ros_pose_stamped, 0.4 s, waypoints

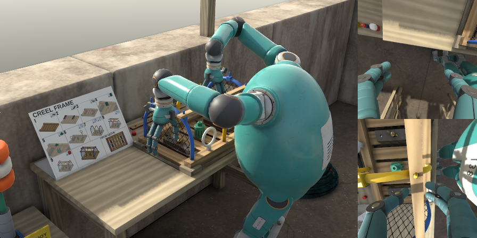R 295 -48 253, 0 -1 -100, -96 27 0, 32, tips 0 -25 145, 12 24 147, -12 24 147. L 270 413 265, 0 1 -100, -16 -99 -1, 110, tips 0 65 145, 12 -63 146, -12 -63 147. Base. Camera -361 1449 955, 43 -78 -44, -88 -48 0
right_pose: {position: {x: 0.2950, y: -0.0478, z: 0.2527}, orientation: {x: 0.606, y: -0.795, z: 0.005, w: 0.004}}
right_gripper: {position: 0.0322}
right_thumb: {thumb_x: 0.0000, thumb_y: -0.0253, thumb_z: 0.1454}
right_index: {index_x: 0.0115, index_y: 0.0240, index_z: 0.1469}
right_middle: {middle_x: -0.0115, middle_y: 0.0242, middle_z: 0.1466}
left_pose: {position: {x: 0.2697, y: 0.4132, z: 0.2647}, orientation: {x: -0.997, y: 0.079, z: 0.001, w: 0.006}}
left_gripper: {position: 0.1104}
left_thumb: {thumb_x: 0.0000, thumb_y: 0.0647, thumb_z: 0.1454}
left_index: {index_x: 0.0115, index_y: -0.0625, index_z: 0.1463}
left_middle: {middle_x: -0.0115, middle_y: -0.0630, middle_z: 0.1466}
base: {forward: 0.0000, left: 0.0000, turn_left: 0.000}

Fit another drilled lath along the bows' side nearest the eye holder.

right_pose: {position: {x: 0.3240, y: -0.0858, z: 0.3138}, orientation: {x: 0.589, y: -0.808, z: 0.005, w: 0.006}}
right_gripper: {position: 0.0378}
right_thumb: {thumb_x: 0.0000, thumb_y: -0.0281, thumb_z: 0.1453}
right_index: {index_x: 0.0115, index_y: 0.0274, index_z: 0.1468}
right_middle: {middle_x: -0.0115, middle_y: 0.0266, middle_z: 0.1466}
left_pose: {position: {x: 0.2695, y: 0.4133, z: 0.2648}, orientation: {x: -0.997, y: 0.079, z: 0.001, w: 0.006}}
left_gripper: {position: 0.1102}
left_thumb: {thumb_x: 0.0000, thumb_y: 0.0652, thumb_z: 0.1458}
left_index: {index_x: 0.0115, index_y: -0.0632, index_z: 0.1461}
left_middle: {middle_x: -0.0115, middle_y: -0.0633, middle_z: 0.1465}
base: {forward: -0.0001, left: -0.0001, turn_left: 0.000}
